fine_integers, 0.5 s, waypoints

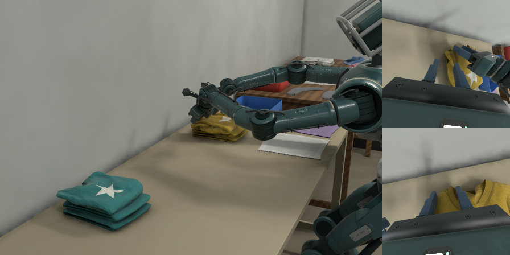R 753 -26 71, 65 16 -74, 10 -99 -12, 46. L 692 88 117, 49 -56 -66, -33 -83 46, 36. Base. Camera -105 1815 676, 41 -86 -30, -90 -43 0
75256,-2592,7111,-27966,-835,-10587,4607,69177,8790,11716,24312,-2431,8011,3577,0,0,0

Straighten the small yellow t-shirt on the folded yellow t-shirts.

75728,-2351,5671,-28176,-789,-10695,4607,69179,8790,11715,24310,-2431,8010,3577,0,7,0
